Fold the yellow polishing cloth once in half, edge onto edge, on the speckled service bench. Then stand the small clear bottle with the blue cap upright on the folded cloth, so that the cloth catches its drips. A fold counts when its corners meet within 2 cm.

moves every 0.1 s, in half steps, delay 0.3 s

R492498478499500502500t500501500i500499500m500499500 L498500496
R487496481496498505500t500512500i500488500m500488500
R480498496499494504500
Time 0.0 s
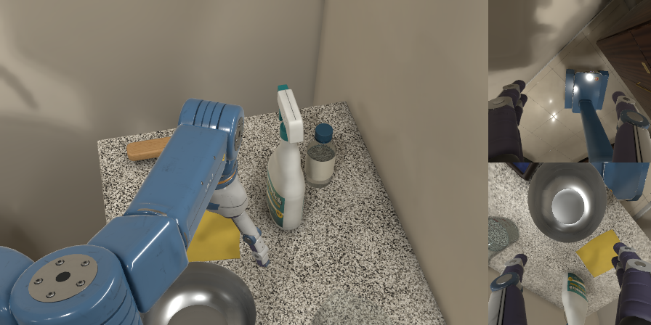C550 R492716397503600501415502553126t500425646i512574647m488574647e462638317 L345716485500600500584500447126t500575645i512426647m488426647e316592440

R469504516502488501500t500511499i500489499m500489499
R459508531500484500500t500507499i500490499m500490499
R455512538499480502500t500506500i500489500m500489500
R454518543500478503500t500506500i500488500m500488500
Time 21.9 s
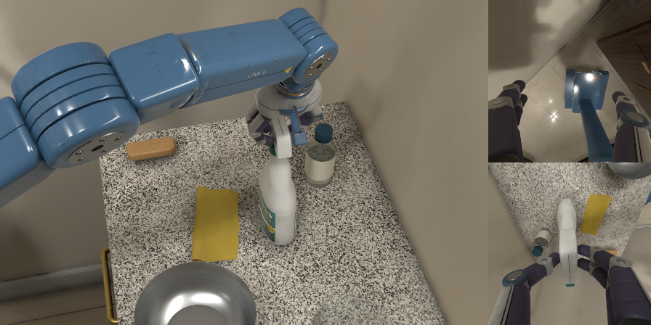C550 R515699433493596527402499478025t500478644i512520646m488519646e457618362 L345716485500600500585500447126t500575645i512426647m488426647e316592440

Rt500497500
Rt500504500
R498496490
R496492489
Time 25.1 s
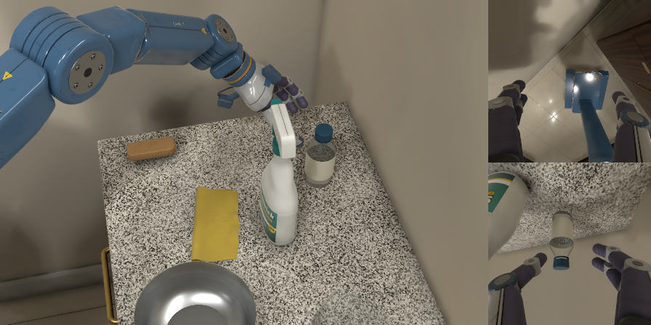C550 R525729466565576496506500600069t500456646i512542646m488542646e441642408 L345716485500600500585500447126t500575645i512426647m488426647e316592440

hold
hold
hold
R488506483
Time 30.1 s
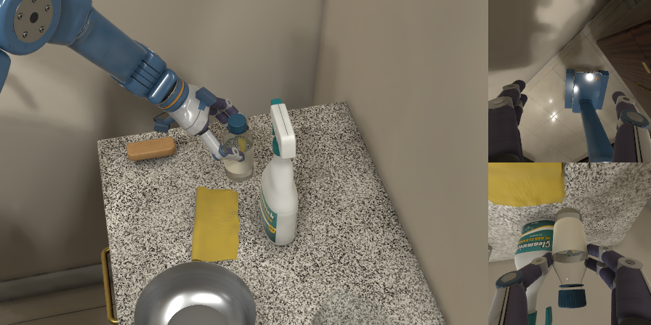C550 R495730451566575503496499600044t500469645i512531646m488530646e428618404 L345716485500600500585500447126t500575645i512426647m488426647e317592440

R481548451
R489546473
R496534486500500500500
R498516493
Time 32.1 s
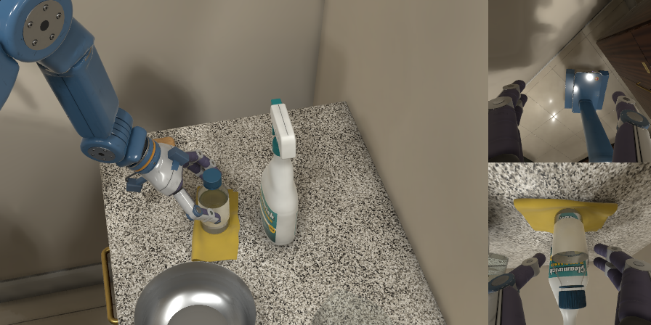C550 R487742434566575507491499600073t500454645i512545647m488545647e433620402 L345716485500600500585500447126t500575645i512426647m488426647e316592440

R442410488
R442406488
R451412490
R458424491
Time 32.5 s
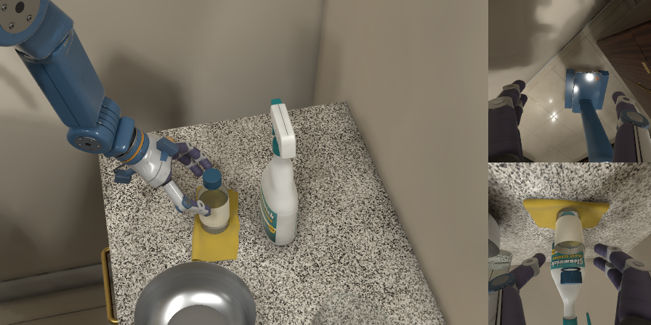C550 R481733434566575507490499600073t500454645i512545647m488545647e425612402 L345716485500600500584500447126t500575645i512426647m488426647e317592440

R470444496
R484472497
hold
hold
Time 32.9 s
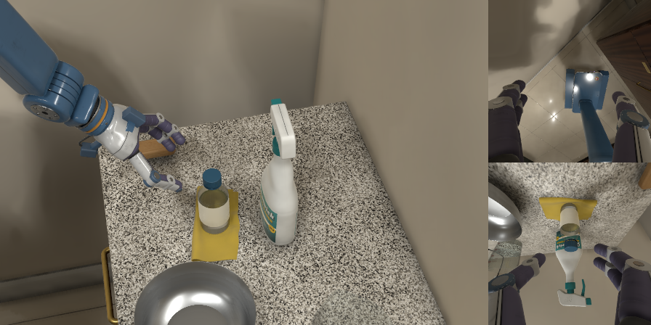C550 R471715432566575506491499600073t500454645i512545647m488545647e403599397 L345716485500600500585500447126t500575645i512426647m488426647e317592440

hold
hold
hold
R497502497
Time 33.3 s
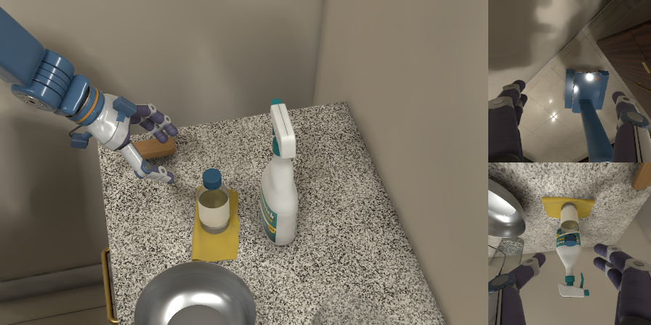C550 R470712432566575506491500600073t500454645i512545647m488545647e398598395 L345716485500600500585500447126t500575645i512426647m488426647e316592440

hold
hold
hold
hold
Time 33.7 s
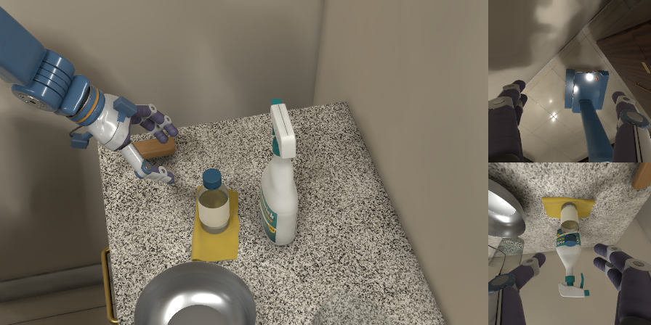C550 R470712432566575506491500600073t500454645i512545647m488545647e398598395 L345716485500600500585500447126t500575645i512426647m488426647e316592440

hold
hold
hold
hold
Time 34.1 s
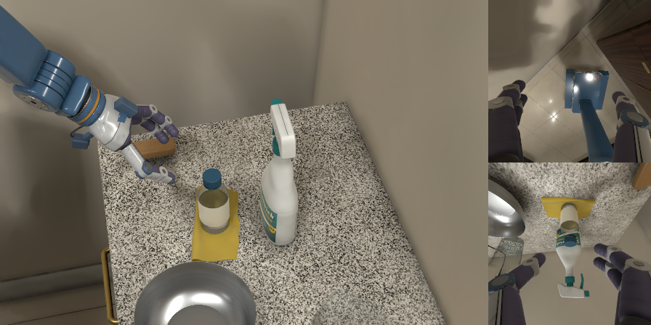C550 R470712432566575506491500600073t500454645i512545647m488545647e398598395 L345716485500600500585500447126t500575645i512426647m488426647e316592440

hold
hold
hold
hold
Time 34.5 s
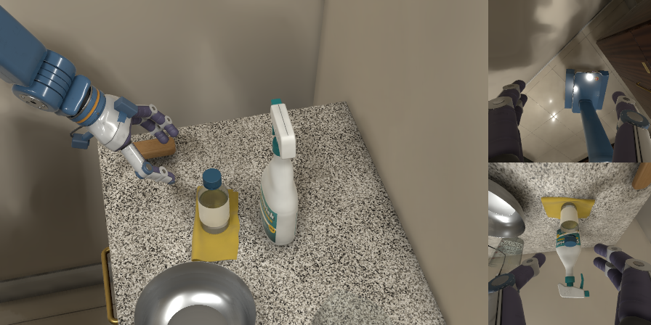C550 R470712432566575506491500600073t500454645i512545647m488545647e398598395 L345716485500600500585500447126t500575645i512426647m488426647e316592440

hold
hold
hold
hold
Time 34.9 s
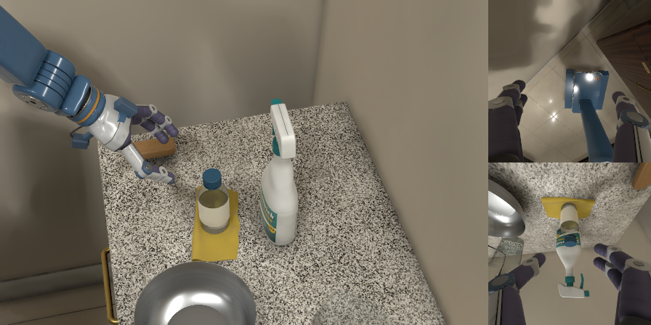C550 R470712432566575506491500600073t500454645i512545647m488545647e398598395 L345716485500600500585500447126t500575645i512426647m488426647e316592440

done
